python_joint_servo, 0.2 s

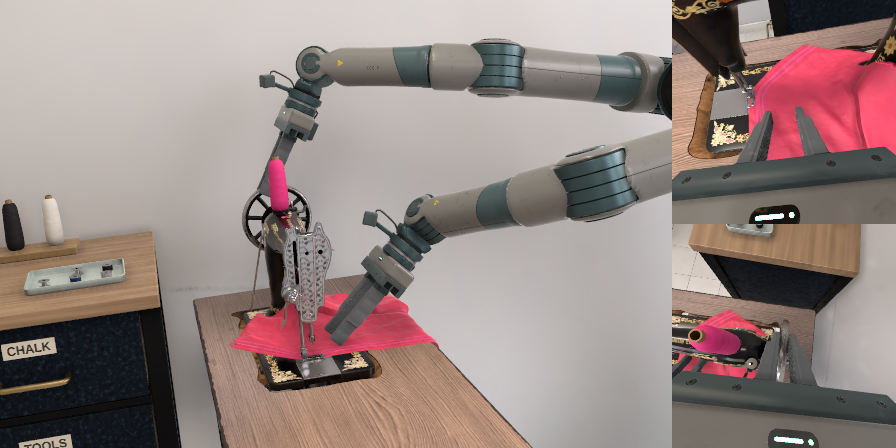R joints 102 -17 99 50 94 68 145, 914 -295 1000, 49 0 -87, 0 -100 0, 15. L joints 82 5 -103 69 40 -61 84, 847 -39 778, 71 -1 -71, -1 -100 0, 38. Torso joints 609. Camera 1127 1382 1334, -20 -95 -24, -97 22 -8
right.servo_j([1.777, -0.299, 1.730, 0.866, 1.640, 1.194, 2.538])
right.gripper.move(0.015)
left.servo_j([1.432, 0.084, -1.804, 1.200, 0.703, -1.063, 1.468])
left.gripper.move(0.038)
torso.move(0.609)

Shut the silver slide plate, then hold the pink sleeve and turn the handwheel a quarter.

right.servo_j([1.796, -0.340, 1.732, 0.963, 1.622, 1.248, 2.493])
right.gripper.move(0.012)
left.servo_j([1.427, 0.084, -1.804, 1.192, 0.710, -1.056, 1.463])
